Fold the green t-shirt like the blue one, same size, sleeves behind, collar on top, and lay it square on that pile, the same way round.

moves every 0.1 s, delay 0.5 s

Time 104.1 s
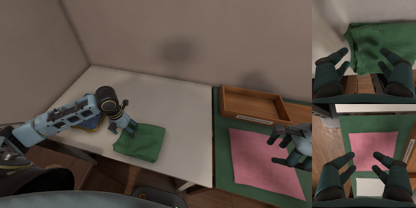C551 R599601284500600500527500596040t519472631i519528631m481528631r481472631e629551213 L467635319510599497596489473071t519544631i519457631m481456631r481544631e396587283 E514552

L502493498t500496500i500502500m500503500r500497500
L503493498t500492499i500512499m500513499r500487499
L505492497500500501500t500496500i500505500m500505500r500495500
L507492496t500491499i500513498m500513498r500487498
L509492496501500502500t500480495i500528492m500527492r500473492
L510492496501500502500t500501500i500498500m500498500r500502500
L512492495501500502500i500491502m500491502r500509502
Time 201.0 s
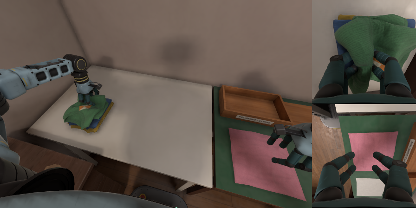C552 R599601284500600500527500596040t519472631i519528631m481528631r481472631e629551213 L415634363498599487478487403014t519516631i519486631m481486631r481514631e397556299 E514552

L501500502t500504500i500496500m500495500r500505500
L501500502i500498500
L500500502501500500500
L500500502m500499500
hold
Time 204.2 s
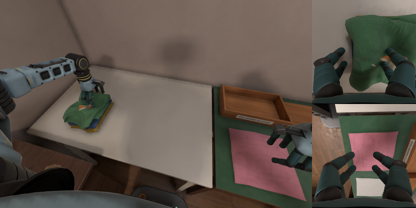C552 R599601284500600500527500596040t519472631i519528631m481528631r481472631e629551213 L417634371499600498478498403093t518557630i519448631m481448631r481552632e398557301 E514552

L501499503
L501499503t500505500i500495500m500496500r500505500
L500500502
L500500502t500504500i500495500m500495500r500505500
L501500502
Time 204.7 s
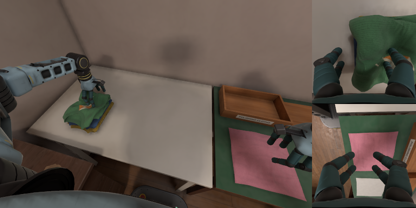C552 R599601284500600500527500596040t519472631i519528631m481528631r481472631e629551213 L418634372500600498478498403105t519563631i519441631m481441631r481558632e400556302 E514552

L501499503m500498500
Lt499500500r500502499
Lt499499500
Lt500498500r500501499
Lt500497501
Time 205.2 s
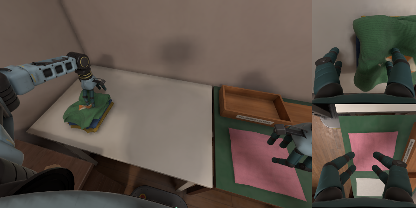C552 R599601284500600500527500596040t519472631i519528631m481528631r481472631e629551213 L418634374500600498478498403112t519569631i519434631m481434631r481565632e401556303 E514552

hold
Lt500498500
hold
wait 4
L500496499
L500491499
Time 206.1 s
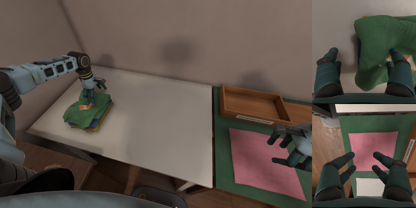C552 R599601284500600500527500596040t519472631i519528631m481528631r481472631e629551213 L418634375500600498478498403112t519566631i519434631m481434631r481566631e401556304 E514552

L500484499
L500478499
L499469498
L498461496
L496454492
L495449489
L493448486
L492449485
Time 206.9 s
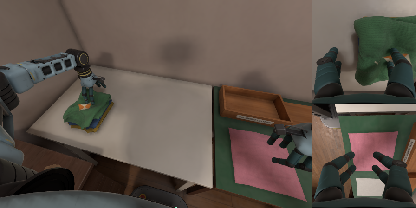C552 R599601284500600500527500596040t519472631i519528631m481528631r481472631e629551213 L418629375500600498478498403112t519566631i519434631m481434631r481566631e400554303 E514552

L492456485
L492463486
L494476490
hold
hold
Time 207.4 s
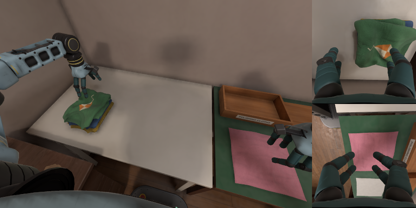C552 R599601284500600500527500596040t519472631i519528631m481528631r481472631e629551213 L416610371500600499478499403112t519566631i519434631m481434631r481566631e395549298 E514552

hold
hold
L501502500500493501500t500497501i500504501m500504501r500495502e502497502
L501504500500486501500t500493502i500510503m500510503r500489503
L502507501501481501500t500498501i500502501m500501501r500497501
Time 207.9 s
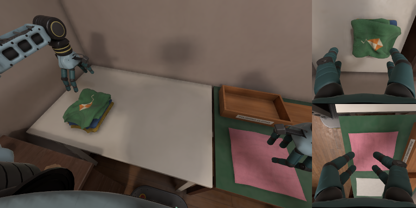C551 R599601284500600500527500596040t519472631i519528631m481528631r481472631e629551213 L414599367500600499478499403112t519566631i519434631m481434631r481566631e392548295 E514552

L502508501501479500500t500496501i500505501m500505501r500495501
L502509501501478500500t500499499i500500498m500499498r500500498
L501509502501477500500t500498499
L501509502501477500500t500498499i500500498m500500498r500499498
L501509501501476500500t500497499i500503499m500502499r500497499
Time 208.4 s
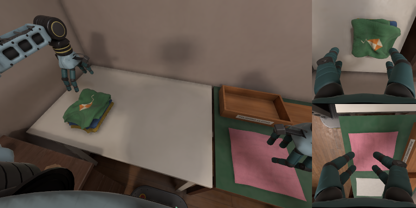C552 R599601284500600500527500596040t519472631i519528631m481528631r481472631e629551213 L414600368499600498486498401106t519561632i519439633m481439633r481560633e393547295 E514552

L502509501501476500500i500504500m500503500r500497500
L502509501501476500500t500496500i500505500m500504500r500496500
L502510501500476500500m500504500
L501510501500477500500m500502500r500497500
L501510502500477500500t500494500i500508501m500507501r500491501
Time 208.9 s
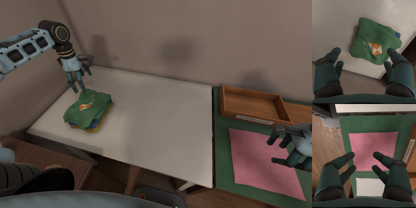C552 R599601284500600500527500596040t519472631i519528631m481528631r481472631e629551213 L415604369500600499518499402102t519558631i519440631m481440632r481559631e393549296 E514552

L501510501501478500500t500496500i500504500m500504500r500496500e503498503
L501510501501478500500e502500503
L501509500501478501500t500498500i500502499m500502499r500498500e502499502
L502509500500479500500t500498500m500503500
L501509500500480500500i500502500m500501500r500497500
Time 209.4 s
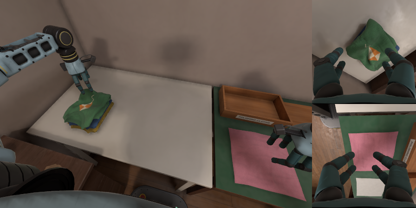C552 R599601284500600500527500596040t519472631i519528631m481528631r481472631e629551213 L415608370500600499550500413092t519554631i519446631m481445632r481554631e394550296 E514552

L501510501500481500500t500494500i500508500m500507500r500491500
L501509501500481500500t500499500i500503500m500501500r500499500
L501509501500482500500t500495500i500508500m500507500r500494500
L501508500500483500500t500501500i500499500m500501500r500502500
L501508500500484500500i500498500
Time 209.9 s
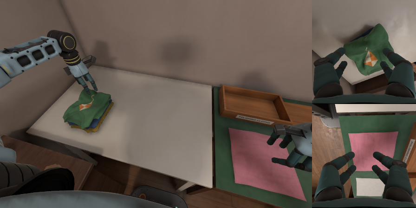C552 R599601284500600501527500596040t519472631i519528631m481528631r481472631e629551213 L416612370500600500574500432081t519549631i519451631m481450631r481549631e395550297 E514552

L501507500501485500500t500501500
L501507500501486500500
L500507499500487500500
L500507499500488500500
L500506499500489500500
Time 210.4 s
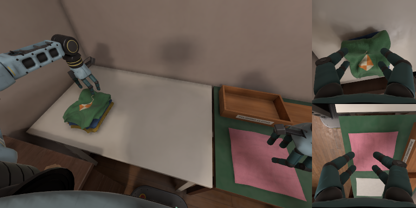C552 R599601284500600500527500596040t519472631i519528631m481528631r481472631e629551213 L416616371500600499589500454072t519545631i519457631m481455632r481544631e395551298 E514552

hold
L500501499500496500500
L500500499
hold
hold
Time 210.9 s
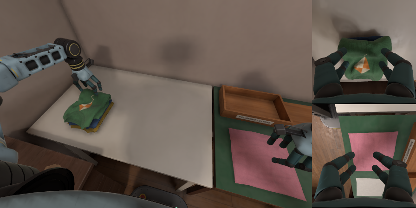C552 R599601284500600500527500596040t519472631i519528631m481528631r481472631e629551213 L416619371500600499596500471075t519546631i519454631m481455632r481546631e396552299 E514552

L500501499
L500503499501500500500
L500505499
L500506499
L500507499
L500507499
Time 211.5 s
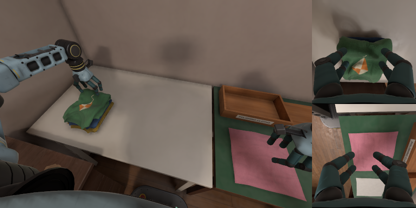C552 R599601284500600500527500596040t519472631i519528631m481528631r481472631e629551213 L416620371500600499597500476075t519546631i519454631m481455632r481546631e396552299 E514552

L500507499
L500507499
L500507499
L500507499
L500507499
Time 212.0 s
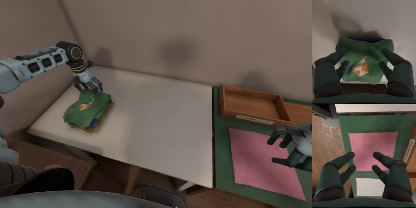C552 R599601284500600500527500596040t519472631i519528631m481528631r481472631e629551213 L416622371500600500597500476075t519546631i519454631m481455632r481546631e396553299 E514552

L500507499
L500507499
L500507499
L500507499
L500507499
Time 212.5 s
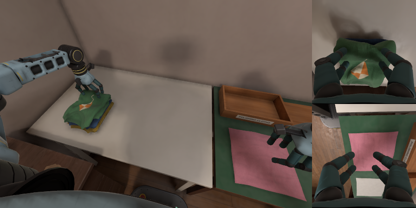C552 R599601284500600500527500596040t519472631i519528631m481528631r481472631e629551213 L416625371500600500597500476075t519546631i519454631m481455632r481546631e396554299 E514552

L500507499
L500507499
L500507499
L500507498
L500506498
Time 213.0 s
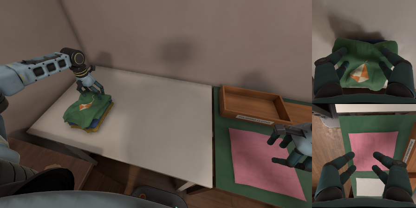C552 R599601284500600500527500596040t519472631i519528631m481528631r481472631e629551213 L416629372500600500597500476075t519546631i519454631m481455632r481546631e397555300 E514552

L500505499
L500503499
hold
hold
Lm500499499
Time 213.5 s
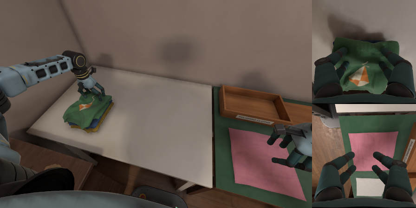C552 R599601284500600500527500596040t519472631i519528631m481528631r481472631e629551213 L416632371500600500597500476075t519546631i519454631m481455632r481546631e397556300 E514552

hold
Lr500501499
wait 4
L500500499
L500499499r500500501
L500497499m500499501
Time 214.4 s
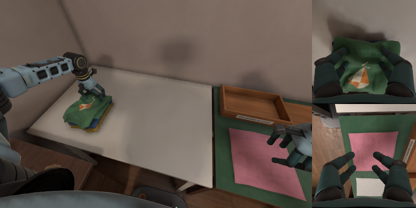C552 R599601284500600500527500596040t519472631i519528631m481528631r481472631e629551213 L416633371500600500597500476075t519546631i519454631m481454631r481546631e397556300 E514552

L499493499
L499488499
L500484499m500501500e499492500
L500481499
L500478499
L500477499
L500477499
L500480499
L500484499
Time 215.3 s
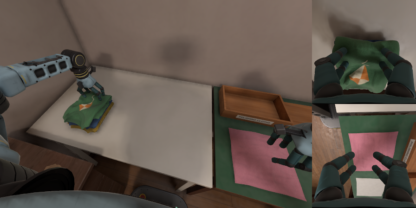C552 R599601284500600500527500596040t519472631i519528631m481528631r481472631e629551213 L416628371500600500597500476075t519546631i519454631m481454631r481547631e397554300 E514552

L500490499
hold
hold
hold
L500500499t500497500i500502500m500502500r500497500
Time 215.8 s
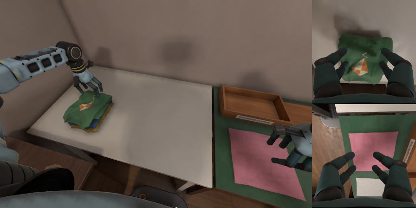C552 R599601284500600500527500596040t519472631i519528631m481528631r481472631e629551213 L416620371500600500597500476075t519546631i519454631m481454631r481547631e396552299 E514552

L500501500i500505500m500504500r500496500
Lt500494500i500510500m500510500r500490500
L499502500i500505500m500505500r500496500
Lt500495500i500504500m500504500r500496500
L500502499i500504500m500504500r500496500
L500502499t500494499i500510499m500510499r500490499
L500502500t500495500i500505500m500505500r500495500
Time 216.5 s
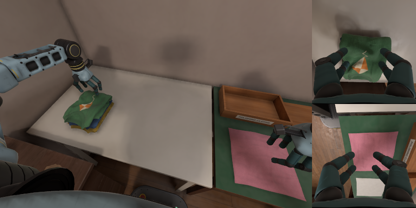C552 R599601284500600500527500596040t519472631i519528631m481528631r481472631e629551213 L416619372500600500597500476067t519542631i519459631m481458631r481542631e396552299 E514552

L500502500t500499500i500501500m500501500r500499500
L500502500t500496500i500505500m500506500r500495500
L500502500t500495500i500503500m500504500r500496500
Lt500497500i500505500m500505500r500495500
L500502500t500496500i500504500m500503500r500496500
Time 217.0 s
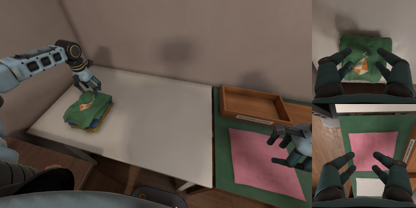C552 R599601284500600500527500596040t519472631i519528631m481528631r481472631e629551213 L416620372500600500597500476051t519535631i519468631m481467631r481533631e396552299 E514552

Lt500498500m500504500r500496500
L499502499t500494499i500508498m500509498r500491498
L499502499t500495500i500505500m500505500r500495500
L499502500t500496500i500504500m500504500r500495500
Lt500496501i500502501
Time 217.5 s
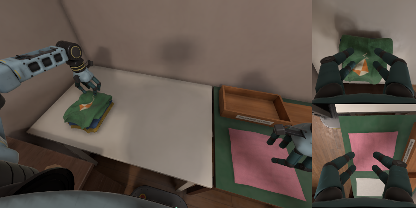C552 R599601284500600500527500596040t519472631i519528631m481528631r481472631e629551213 L416621372500600500597500476042t519530631i519472631m481472631r481529631e396552299 E514552

L500501500t500499500i500502500m500502500r500498500
L500501499t500495499i500508498m500508498r500492498
L500501499t500498500i500502500m500502500r500497500
Lt500495499i500506498m500506498r500493498
Lt500501501i500497501m500496501r500504501
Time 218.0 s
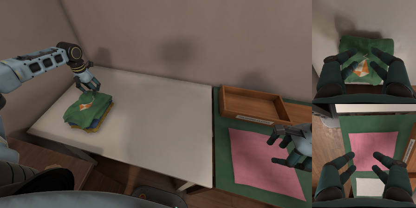C552 R599601284500600500527500596040t519472631i519528631m481528631r481472631e629551213 L416623373500600500597500476029t519523631i519478631m481478631r481522631e397553300 E514552

Lr500504501
hold
hold
L500501499
L500503499
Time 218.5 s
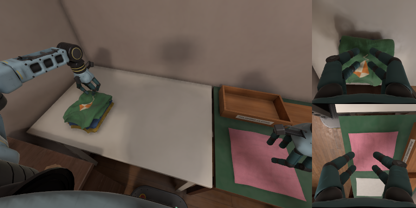C552 R599601284500600500527500596040t519472631i519528631m481528631r481472631e629551213 L416623373500600500597500476020t519519630i519483630m481483630r481516630e397553300 E514552

L500505499
L500506499
L500507499
L500507499
L500507499
L500507499
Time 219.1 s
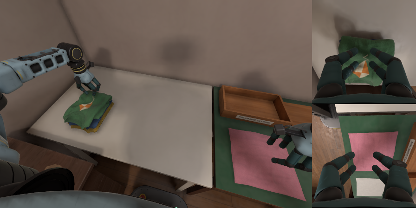C552 R599601284500600500527500596040t519472631i519528631m481528631r481472631e629551213 L416624373500600500597500476025t519521631i519480631m481479631r481520631e397553300 E514552

L500507499
L500507499
L500507499
L500507499
L500507499
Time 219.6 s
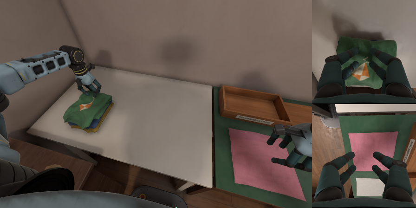C552 R599601284500600500527500596040t519472631i519528631m481528631r481472631e629551213 L416627373500600500597500476025t519521631i519480631m481479631r481521631e397554300 E514552

L500507499
L500507499
L500506499
L500505499
L500504499
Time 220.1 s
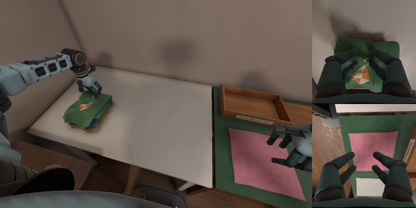C552 R599601284500600500527500596040t519472631i519528631m481528631r481472631e629551213 L416630373500600500597500476025t519521631i519480631m481479631r481521631e398555301 E514552

hold
hold
Lr500501500
hold
hold
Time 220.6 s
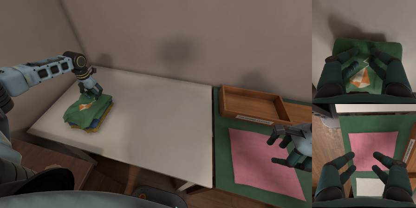C552 R599601284500600500527500596040t519472631i519528631m481528631r481472631e629551213 L416633373500600500597500476025t519521631i519480631m481479631r481521631e398556301 E514552

hold
Rt500498500i500502500m500502500r500498500 L500498499
Rt500496500i500504500m500504500r500496500 L500496499
Rm500504500r500496500 L500494499
Rt500496500i500505500m500505500r500495500 L500493499
L500492499
Rt500496500i500505500m500505500r500495500 L500491499
L500490498
